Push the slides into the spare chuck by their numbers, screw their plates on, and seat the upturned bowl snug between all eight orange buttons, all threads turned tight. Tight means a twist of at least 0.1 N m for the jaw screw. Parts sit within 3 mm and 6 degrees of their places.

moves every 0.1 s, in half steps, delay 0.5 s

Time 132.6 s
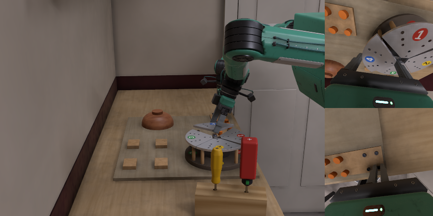C519 R569653673500600500500500600010e615573749 L546637589463593493500493400095e557542511

L501498486
L503498490500502500500
hold
L502496498504498500500
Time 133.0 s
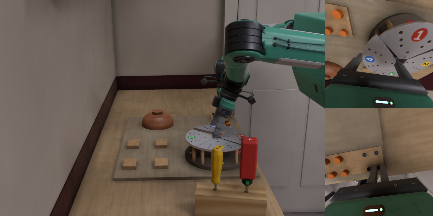C519 R569653673500600500500500600010e615573749 L546638587463593493499492400095e557542510

L500494498508496500500
L502498498
L502502500506498502500
L502504502508500502500
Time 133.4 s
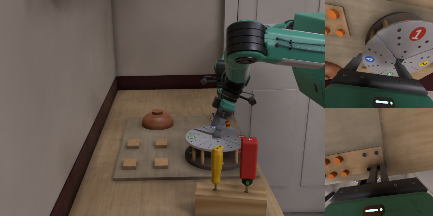C519 R569653673500600500500500600010e615573749 L546638585463593494498492400095e558542507

L504506500510500499500
L504506500508500500500
hold
L502508500
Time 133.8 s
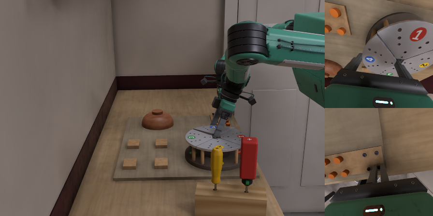C519 R569653673500600500500500600010e615573749 L546638585463593497500496400095e558543505

hold
hold
L502500498502500500500
L502494498500500500500
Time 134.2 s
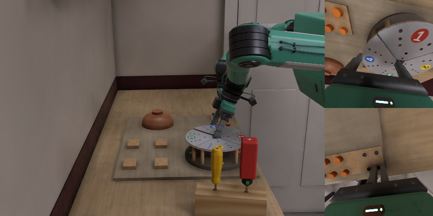C519 R569653673500600500500500600010e615572749 L546638585462593500500500400095e559544503

Le500492502
L502496498
L502500498
L502504498502500500500
L502504500504500500500
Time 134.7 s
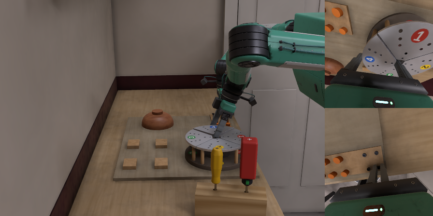C519 R569653673500600500500500600010e615573749 L546638585462593500500500400095e559544503

L504508500506500500500
L504508500506500500500
hold
hold
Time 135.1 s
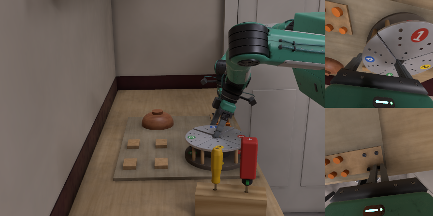C519 R569653673500600500500500600010e615572749 L546638585462593500500500400095e559543503

L502502498502500500500
L500496496500500500500
L500494496498500500500
L502496496500500500500
L502500498
L502504500502500500500
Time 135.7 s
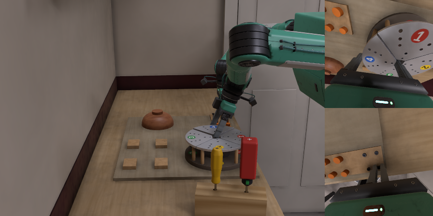C519 R569653673500600500500500600010e615572749 L546638585462592501500501400095e559544503

L504506500504500500500
L504508502506500500500
L504510502
hold
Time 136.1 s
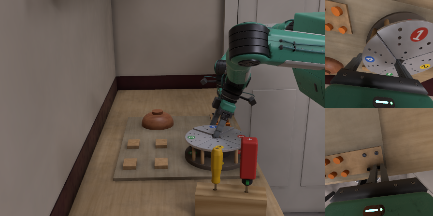C519 R569653673500600500500500600010e615572749 L546638585462593500500500400095e559543503

hold
hold
L506502500502500498500
L506496498500500498500
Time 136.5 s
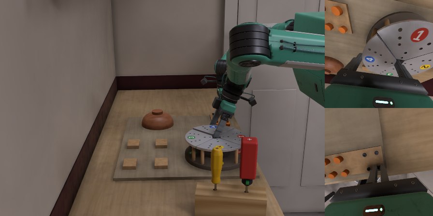C519 R569653673500600500500500600010e615572749 L546637585462592501500501400095e559544502

L504496498500500500500
hold
L504500498
L504502500502500500500
L502504500504500500500
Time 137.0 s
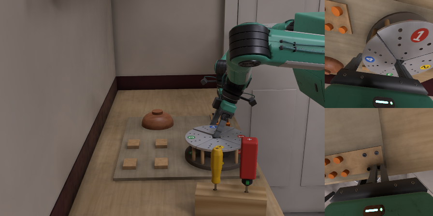C519 R569653673500600500500500600010e615572749 L546638585462592500500501400096e559544503

L502508502506500500500
hold
hold
hold
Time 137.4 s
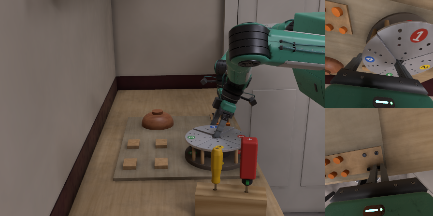C519 R569653673500600500500500600010e615572749 L546638585462592500500500400095e559544503

L500502500502500500500
L500498500500500500500
L500496500
hold
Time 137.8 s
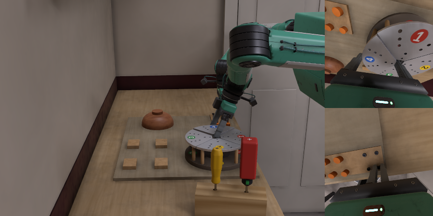C519 R569653673500600500500500600010e615572749 L546638585461592501500501400095e559544502

L502500500502500502500
L502504500
L504508500504502500500
L504510500508500500500
hold
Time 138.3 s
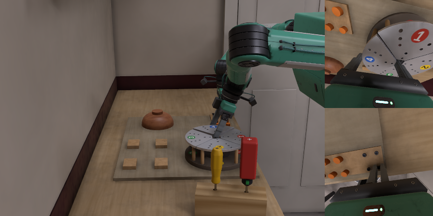C519 R569653673500600500500500600010e615572749 L546638585462592501500501400095e559544503

L502510500
hold
hold
L504496502
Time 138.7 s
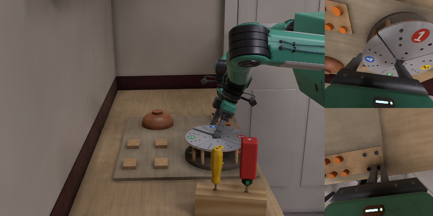C519 R569653673500600500500500600010e615572749 L546638585461592501500501400095e559544503

L506484504504502500500
L517480513498500500500
L527482523492500500500
L527488523492500500500
L521494515494500500500
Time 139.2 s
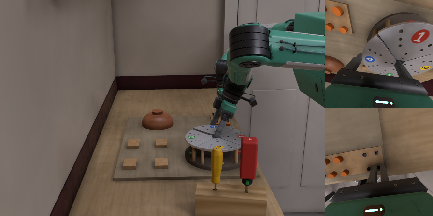C519 R569653673500600500500500600010e615572749 L546638585461592501501502400095e559544502

L510496505
hold
hold
hold
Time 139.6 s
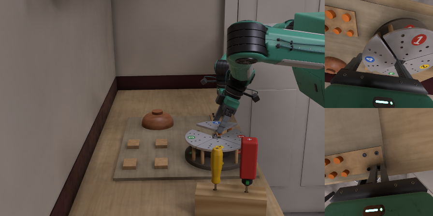C519 R569653673500600500500500600010e615572749 L549635588461592500500501400095e558542506

hold
L487500487
L473502475
L475506475e505498480
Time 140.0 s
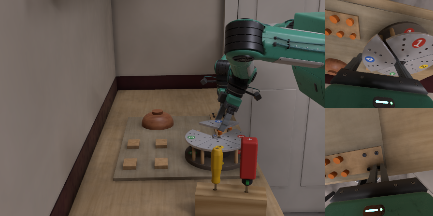C519 R569653673500600500500500600010e615572749 L552634590461592498500498400095e557542510

L483510481
L493508488
L500506494
L502504496502498500500
L504504498504498498500
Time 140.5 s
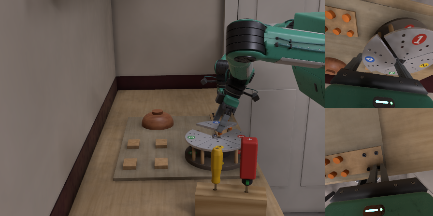C519 R569653673500600500500500600010e615572749 L548635588461592498500498400095e558542507

L504502498506500494500
L504498498505500488500
L502500498507500482500
L502500500505500478500
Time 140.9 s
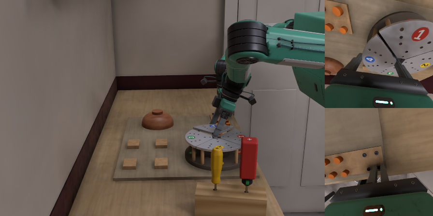C519 R569653673500600500500500600010e615572749 L546637585461592498500498400095e558542505

L504500500503500476500
L504502500503500474500
L504502498503500476500
L504502498501500478500
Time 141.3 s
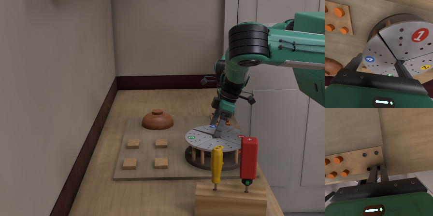C519 R569653673500600500500500600010e615572749 L546638585465594500501500400095e559543502

L504502498501500482500
L502502500501500486500
L502502498502500492500
hold
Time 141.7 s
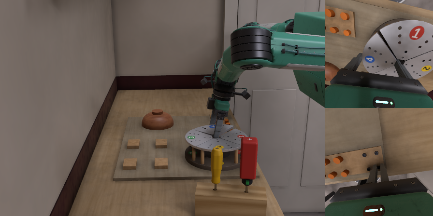C519 R569653673500600500500500600010e615572749 L546638585484599503501503400096e559545499

hold
L502502498498502504500
L502504498496504506500
L502504498496504506500
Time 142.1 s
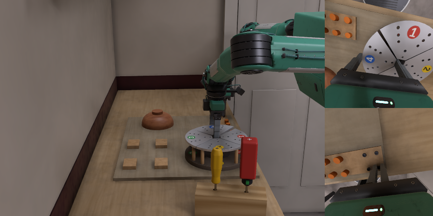C519 R569653673500600500500500600010e615572749 L546638585497600503502503400096e559548498

L502504498496502508500
hold
hold
hold
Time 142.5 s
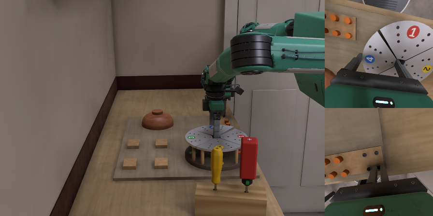C519 R569653673500600500500500600010e615572749 L546638585499600503502503400095e559548499

L502502498502500500510
L502502498502500500506e500498504
hold
hold
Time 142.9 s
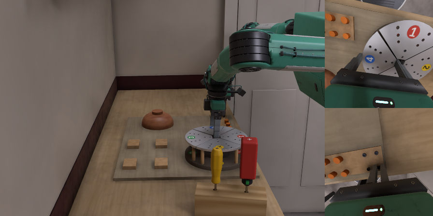C519 R569653673500600500500500600010e615572749 L547639585494600499500499400096e559547501

hold
hold
R502488498 L502480498
R502476498 L504456494500498500500
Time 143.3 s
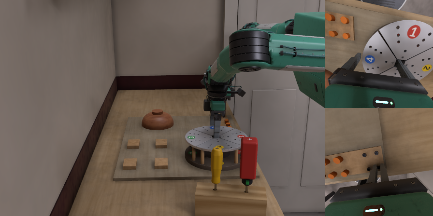C519 R569653673500600500500500600010e615572749 L547639585495600500500500400105e559546501

R502462498 L507434476500482498500
R504454494 L512424453500462494500
R497444472 L515428435501442490500e535462436
R491440444 L518438425503430486500e544468422
R483450411 L518446419507426486500e554478413
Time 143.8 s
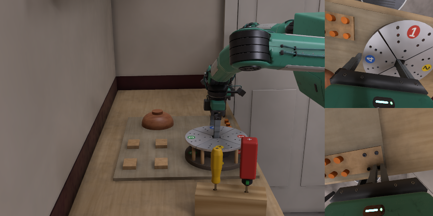C519 R569653673500600500500500600010e615572749 L547637585495600500500500400101e559545500

R480462387 L518450417507424488500e561484407
R480472377 L518454415509424489500e571488406
R479478375 L520456415511424489500e581494406
R479480375e381518398 L520458415512424491500e589502407
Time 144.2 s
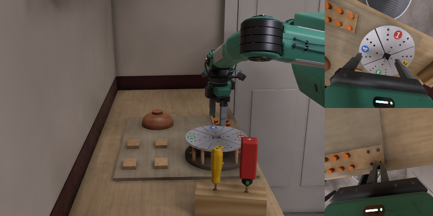C519 R569643670500600500500500600010e615570749 L549622577499600500527500404101e565537490

R479482375e390512390 L518458415512426493500e595508411
R479484375 L516460415514426495500e604514416
R479486375 L514462415514424499500e612522422
R479486375 L511466413514424501500e615532432
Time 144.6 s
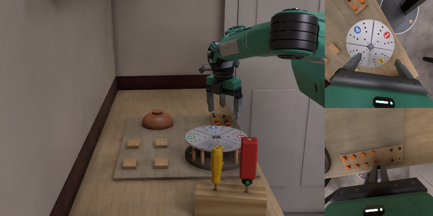C519 R564634648500600500500500600010e590576736 L552611559506599509576501435101e579533469

R480486377498500500500 L511468411514426501500e617536442
R478488377 L511468411512426505500
R478490379 L511470411512426507500
R478490381 L509474407511424509500
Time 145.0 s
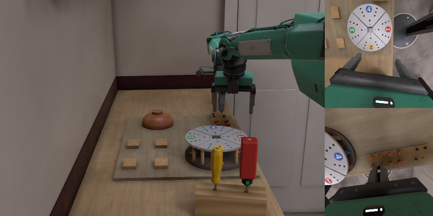C519 R559630620500600500500500600010e566579712 L555602539502597522599500487101e602534448

R478492387 L509480405509424510500
R481496403 L509488405509426512500
R486504425 L511500405507428512500
R490512454 L510518419505440510500
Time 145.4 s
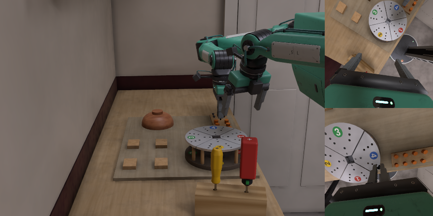C519 R554628592500600500500500600010e552580684 L558595519485594530590501544101e629543434

R495518480 L509536439502456508500
R498514496 L504540468500476504500
R500508500 L503532490498492502500e514516503
L502518500
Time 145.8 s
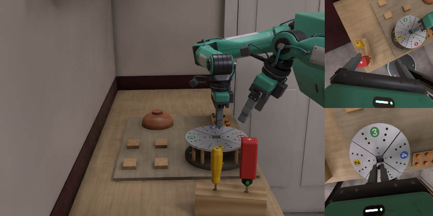C519 R549626569500600501500499600010e547579659 L559591500464590524556501583101e653558430

L502508502
hold
hold
hold
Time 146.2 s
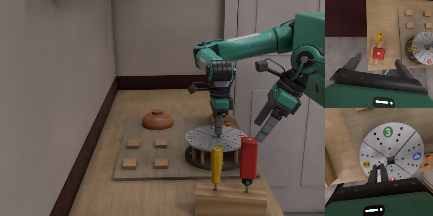C519 R547630560500600500500500600010e547580652 L561598483451587509518500598101e666567431

hold
hold
R502498506 L502498504
R502498508 L502496506
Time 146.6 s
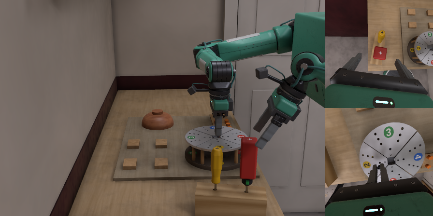C519 R547630559500600500500500600010e547580652 L561601483451587508518500598101e667569431

hold
hold
hold
hold
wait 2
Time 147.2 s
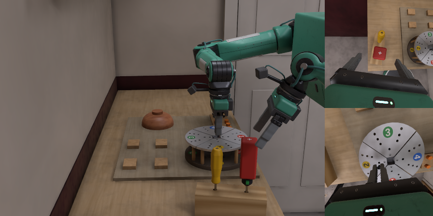C519 R547630560500600500500500600010e547580653 L561601483451587509518500598101e667569431

R500506502494500504500 L502498502500500500468
R500512500489500511500 L500500502
R502514502489500511500 L496512504
R504512502490500507500 L490526507
R504512502494500504500 L482536505
R500512502 L478542505
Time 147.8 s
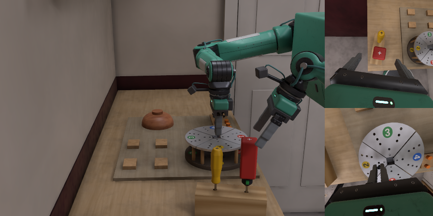C519 R547630560499600499500501600010e547580653 L561601483451587509518500598101e667568431

R500510502 L478544505
R502508502 L478540507
R502504502 L482530507
L488522505
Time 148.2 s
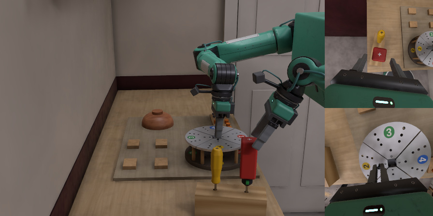C519 R547634560493599492500508600010e548582657 L559605484451587509518500598069e666568430

L496510504
hold
hold
hold
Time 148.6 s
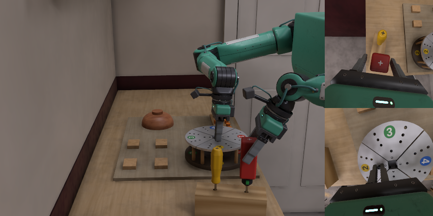C519 R547636560492599491500509600010e548584657 L554615484451587509518500598069e660564430

R502500504500500500513 L502498502500502500462
hold
R502498502
hold
hold
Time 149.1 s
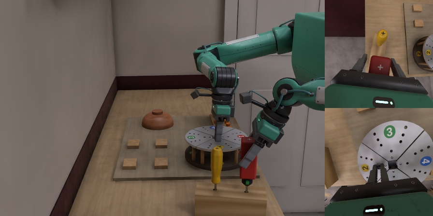C519 R547636560492599491500509600010e548584657 L553617485451587508518500598069e658563430

hold
R502478502
R502458506
R505456528
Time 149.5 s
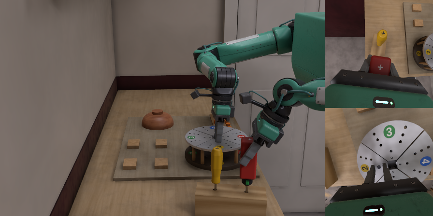C519 R547636560493599492500508600023e548584657 L553617485451587509519500598042e658563430

R507466556
R509482592502500498500
R512496618e518504605
R513506630504500498500e528510619
R515510631504500496500e538506620
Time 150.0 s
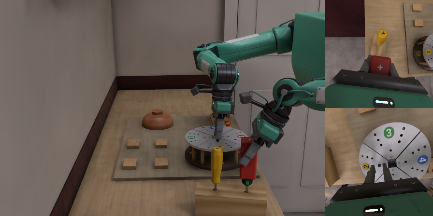C519 R547632560492599492500508600023e548582657 L553617484451587509519500598042e658563430

R515512633504500496500e546496622
R515516633e559496625
R515516633504500498500
R513516634506500496500
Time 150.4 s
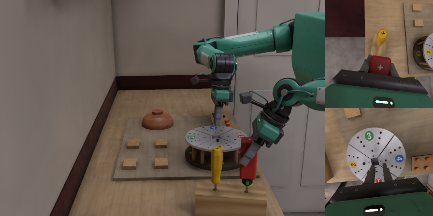C519 R549628578493599492500508600023e549580675 L553617485451587509519501598042e658563430

R513518634
R515518631504500498500
R515520631504500498500
R513524632504500498500
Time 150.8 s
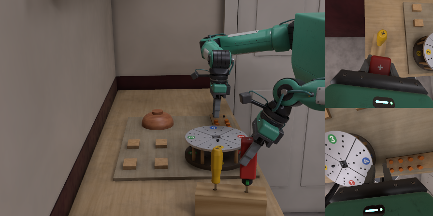C519 R551630604495600494500506600023e560580703 L553617485451587509519501598042e658563430

R513528628504500498500
R512534620504500498500
R511546596504500498500
R507554566
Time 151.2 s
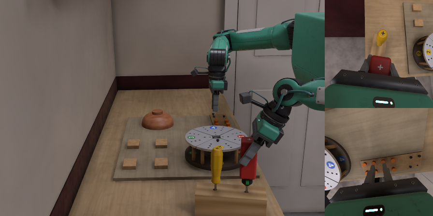C519 R555634636497600497500503600023e580578728 L553617485451587509519501598042e658563430

R504550534
R503538510
R502524500
R500510500
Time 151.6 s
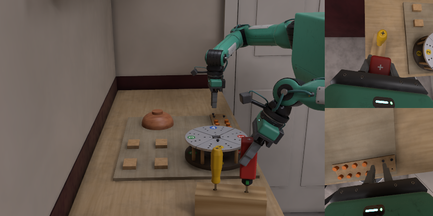C519 R557640661499600499500501600023e604573745 L553617485451587509519501598042e658563430

R502502500
hold
hold
hold
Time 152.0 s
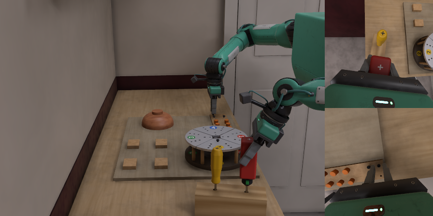C519 R558651673500600500500500600023e610574747 L553617485451587508519501598042e658563430

hold
hold
R502500498
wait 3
R502498502500500500477
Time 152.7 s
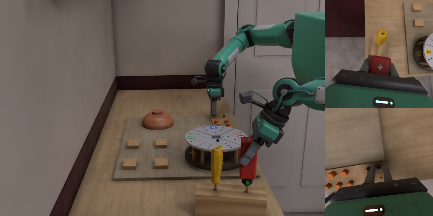C519 R558653673500600500500500600023e610575747 L553617485451587508519501598042e658563430

hold
hold
hold
hold
hold
